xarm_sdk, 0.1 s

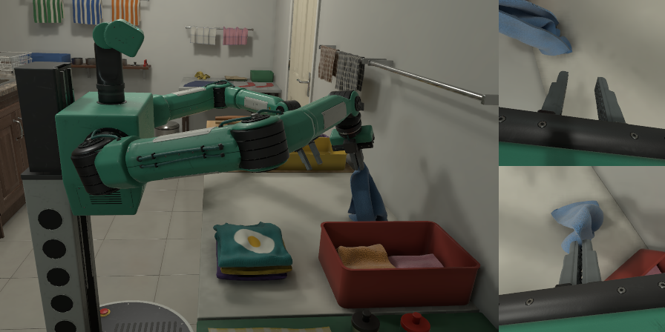R 759 -98 210, 40 20 -89, 83 -49 26, 3. L 678 94 144, 36 -58 -74, -62 44 -65, 34. Base. Camera 315 -1192 610, 11 93 -34, 99 -10 3
right.set_servo_cartesian([759.2, -98.3, 209.6, 163.9, -21.4, 65.5])
right.set_gripper_position(21)
left.set_servo_cartesian([678.4, 93.7, 144.4, -138.7, -11.6, -135.4])
left.set_gripper_position(265)
base.move(0.0, 0.0, 0.0)

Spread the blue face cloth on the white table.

right.set_servo_cartesian([745.8, -92.5, 228.8, 160.8, -21.4, 70.6])
right.set_gripper_position(25)
left.set_servo_cartesian([673.2, 100.9, 147.2, -137.7, -18.5, -132.4])
